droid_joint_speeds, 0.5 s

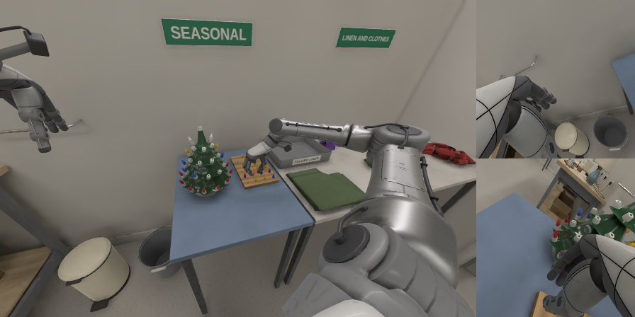R joints 31 92 -33 104 119 -57 -50, 549 -478 131, 3 -2 -100, 47 88 0, 23, tips 15 31 134, 25 70 136, 7 70 135, -11 44 71. L joints 104 51 -58 87 -102 96 -123, 628 72 444, 0 0 -100, -100 0 0, 104, tips 9 10 133, 25 -112 135, 6 -113 135, -11 -113 131. Torso joints 673. Base. Head -37 33. Camera 126 -56 591, 67 -51 -55, -61 -80 0

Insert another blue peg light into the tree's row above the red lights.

[0.10, -0.23, 0.00, -0.93, 0.19, -0.65, -0.84, 0.78, 0.000, 0.000, 0.000, 0.000, 0.000, 0.000, 0.000, 0.000, 0.000, 0.000, 0.000, 0.000, 0.01, 0.00, 0.00, 0.00, 0.01, 0.00, 0.00, 0.00, 0.000, 0.000, 0.000, 0.000, 0.000, 0.000, 0.000, 0.000, 0.000, 0.000, 0.000, 0.000, -0.002, 0.000, 0.000, 0.000, 0.00, 0.00]
